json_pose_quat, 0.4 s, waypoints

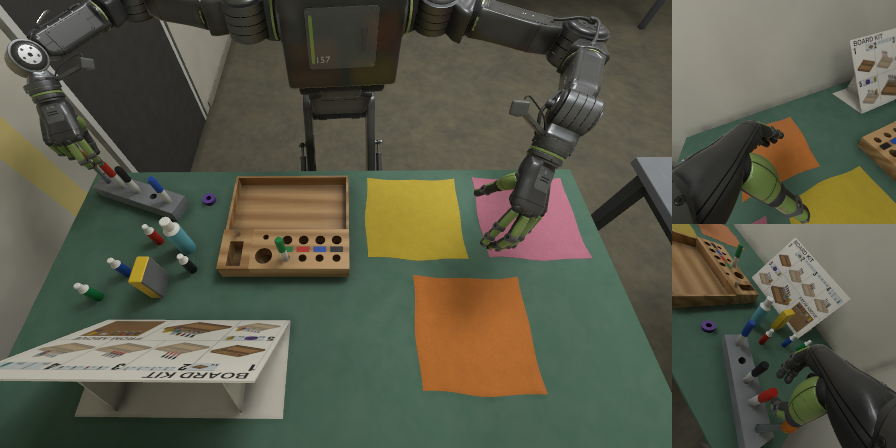R 274 -616 162, 4 0 -100, 93 37 4, 29, tips 16 26 124, 24 70 125, 6 70 125, -10 40 66, -21 39 59. L 522 256 204, -5 -46 -89, -99 11 0, 96, tips 15 12 123, 21 -106 124, 4 -106 125, -13 -107 122, -28 -104 102. Base. Camera 858 -33 760, -51 0 -86, 4 100 -2
{"right": {"position": [0.274, -0.616, 0.162], "rotation": [0.016, 0.561, 0.827, 0.013], "gripper": 0.029, "thumb": [0.016, 0.026, 0.124], "index": [0.024, 0.070, 0.125], "middle": [0.006, 0.070, 0.125], "ring": [-0.010, 0.040, 0.066], "little": [-0.021, 0.039, 0.059]}, "left": {"position": [0.522, 0.256, 0.204], "rotation": [0.176, 0.646, -0.726, 0.159], "gripper": 0.096, "thumb": [0.015, 0.012, 0.123], "index": [0.021, -0.106, 0.124], "middle": [0.004, -0.106, 0.125], "ring": [-0.013, -0.107, 0.122], "little": [-0.028, -0.104, 0.102]}, "base": [0.000, 0.000, 0.000]}

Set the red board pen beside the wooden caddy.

{"right": {"position": [0.272, -0.617, 0.117], "rotation": [0.016, 0.562, 0.827, 0.014], "gripper": 0.030, "thumb": [0.015, 0.024, 0.125], "index": [0.024, 0.069, 0.125], "middle": [0.006, 0.069, 0.125], "ring": [-0.010, 0.040, 0.067], "little": [-0.021, 0.039, 0.060]}, "left": {"position": [0.521, 0.256, 0.204]}}
